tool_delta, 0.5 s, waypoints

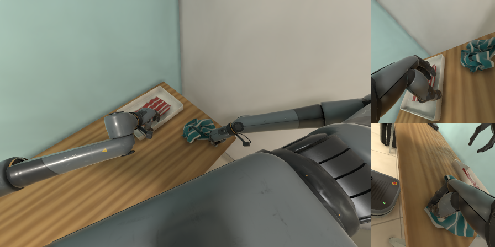R 170 669 281, 0 100 -1, -100 0 -2, 0, tips 16 42 122, 24 49 124, 6 49 125, -13 47 121. L -154 509 314, 2 100 9, -28 9 -95, 40, tips 17 -18 123, 26 -75 124, 6 -75 124, -15 -75 121. Base. Head -22 58. Camera 1486, 0 85 53, 100 0 0

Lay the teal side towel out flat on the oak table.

R498504484t507536479i498479489m500487493r500500500 L500500500500500500501t500500500i500500500m500500500r500500500 B500500500 E501500
